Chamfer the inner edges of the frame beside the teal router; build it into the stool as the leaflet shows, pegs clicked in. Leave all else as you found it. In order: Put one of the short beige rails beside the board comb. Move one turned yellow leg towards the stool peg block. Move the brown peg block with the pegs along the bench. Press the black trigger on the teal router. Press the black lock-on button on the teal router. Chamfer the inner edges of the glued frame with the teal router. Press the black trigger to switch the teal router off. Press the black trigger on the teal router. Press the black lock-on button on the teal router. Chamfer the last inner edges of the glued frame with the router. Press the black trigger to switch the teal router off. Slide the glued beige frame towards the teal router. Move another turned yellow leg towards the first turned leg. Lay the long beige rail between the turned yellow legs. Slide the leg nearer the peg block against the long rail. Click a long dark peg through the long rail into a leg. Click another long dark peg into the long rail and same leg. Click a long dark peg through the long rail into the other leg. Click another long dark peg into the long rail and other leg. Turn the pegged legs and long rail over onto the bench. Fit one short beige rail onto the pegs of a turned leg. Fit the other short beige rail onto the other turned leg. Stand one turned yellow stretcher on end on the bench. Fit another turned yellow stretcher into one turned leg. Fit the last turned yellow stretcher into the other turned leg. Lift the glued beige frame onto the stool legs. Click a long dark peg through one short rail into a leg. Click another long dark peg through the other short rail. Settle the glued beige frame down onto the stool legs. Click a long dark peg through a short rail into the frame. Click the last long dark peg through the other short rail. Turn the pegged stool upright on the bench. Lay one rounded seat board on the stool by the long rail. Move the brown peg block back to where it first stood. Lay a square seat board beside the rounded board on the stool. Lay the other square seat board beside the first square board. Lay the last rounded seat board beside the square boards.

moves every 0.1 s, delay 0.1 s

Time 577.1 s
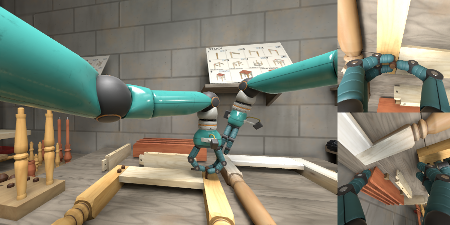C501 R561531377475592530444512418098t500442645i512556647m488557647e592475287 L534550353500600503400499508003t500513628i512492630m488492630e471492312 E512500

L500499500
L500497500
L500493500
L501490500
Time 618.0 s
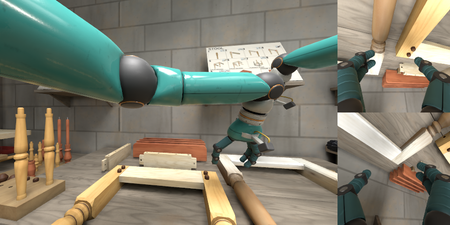C501 R591508378482587546415510448098t500442645i512556647m488557647e606465278 L553537346490588546401494490083t500553646i512452647m488452647e485485307 E512500

R509483496501507499500 L514500491509503499500t500496501i500508500m500508500
R504493498 Lt500499500i500501500m500502500
L501500500500501500500t500499500i500501500m500501500
L500500500t500487499i500508499m500508499
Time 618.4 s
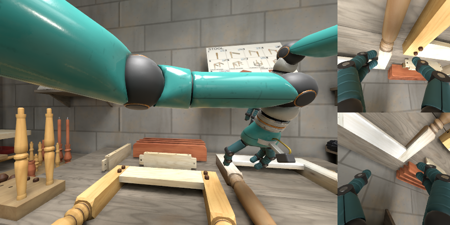C501 R594502377487587548411512456098t500442645i512556647m488557647e610461275 L558537343493583555400496493075t500549646i512456647m488457647e488486305 E512500

Lt500498500i500499500m500499500
B499502501
B496507502
B492515503
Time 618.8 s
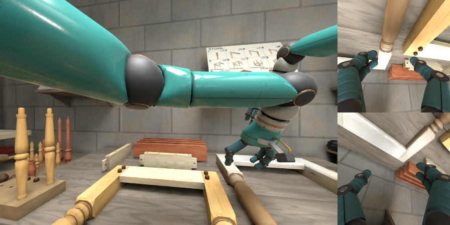C501 R594502377487587548411511455098t500442645i512556647m488557647e610461275 L558537343493583555400496493071t500545646i512457647m488457647e488486305 E512500

B487522504
B484527505
B483530506
B482531507
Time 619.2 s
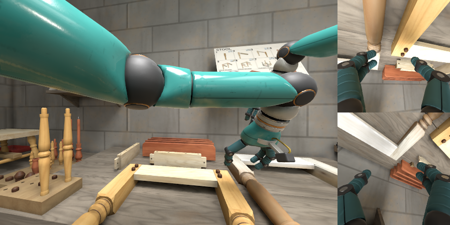C501 R594502377487587548411511455098t500442645i512556647m488557647e612461276 L558537343493583555400496493073t500546646i512456647m488456647e490486305 E512500

B483529507
B484526506
B488521504
B492515503
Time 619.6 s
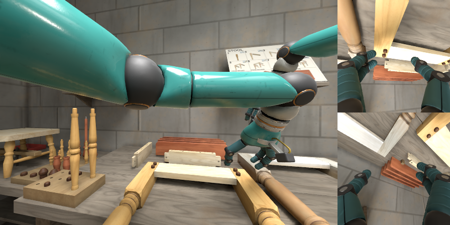C501 R594502377487587548411512455098t500442645i512556647m488557647e611461276 L558537343493583555400496494073t500546646i512456647m488456647e490486305 E512500

B496507501
hold
hold
hold
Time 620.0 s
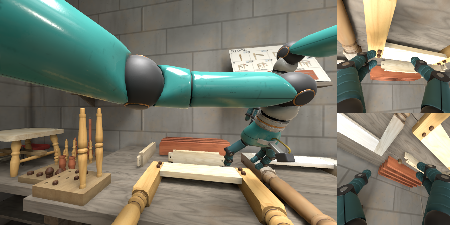C501 R594502377487587548411512455098t500442645i512556647m488557647e609461275 L558537343493583555400496494073t500546646i512455647m488456647e488486305 E512500

hold
hold
hold
hold
L509505494497507499500
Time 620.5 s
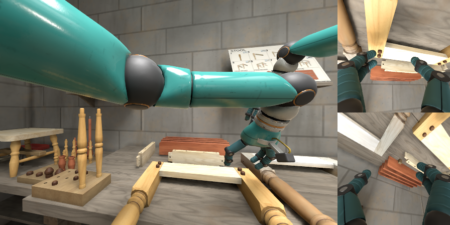C501 R594502377487587548411511455098t500442645i512556647m488557647e610461275 L558537343493583555400496493073t500546646i512455647m488456647e488486305 E512500

L517509489493514499500
L520511487493517498500
L519510488494516497500
L511506493496509498500
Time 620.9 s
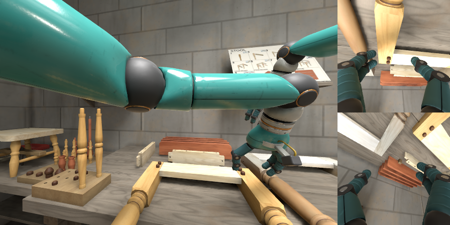C501 R594502377487587548411511455098t500442645i512556647m488557647e610461275 L565540339504587549401498511074t500546646i512455647m488456647e488488304 E512500

hold
L500500500500501500500
L500500500
hold
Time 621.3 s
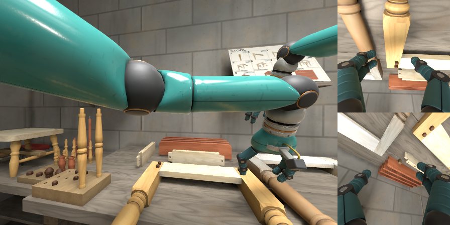C501 R594502377487587548411511455098t500442645i512556647m488557647e610461275 L568542337509589545402500520074t500546646i512455647m488456647e488489304 E512500

E499500
E492499
E483498
E481498
hold
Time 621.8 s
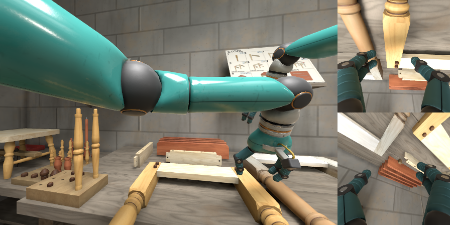C500 R590502380486587548413511453098t500442645i512556647m488557647e608461278 L565542339508589546401500517074t500546646i512455647m488456647e486489304 E510500

hold
hold
hold
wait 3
L500507503
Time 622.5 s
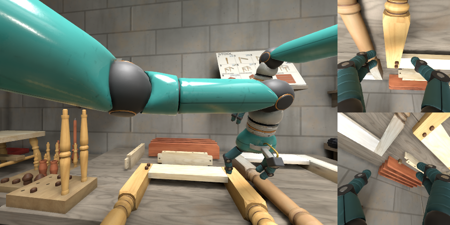C500 R583502384484587547415511449098t500442645i512556647m488557647e606461283 L559542342506589546401500512074t500546646i512455647m488456647e483489303 E508500

L499515507500500499500
L499522508
L499524508500500499500
L500520505
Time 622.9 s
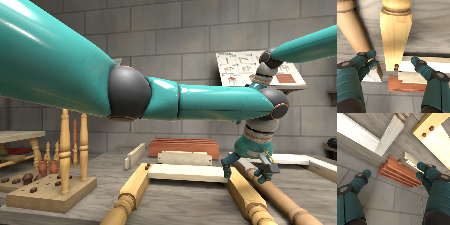C500 R583502384484587547415511449098t500442645i512556647m488557647e606461283 L559548344506589546401501512074t500546646i512455647m488456647e483492302 E508500

L501516502
L501515500
L500514500
L499512500
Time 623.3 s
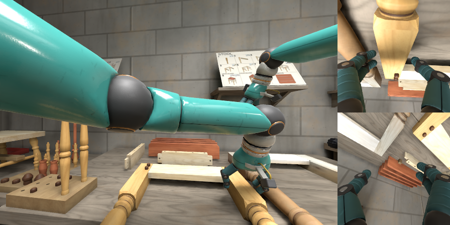C500 R583502384484587547415511449098t500442645i512556647m488557647e606461283 L559556346507589546401501512074t500546646i512455647m488456647e484496300 E508500

L500509500
L501505500
hold
hold
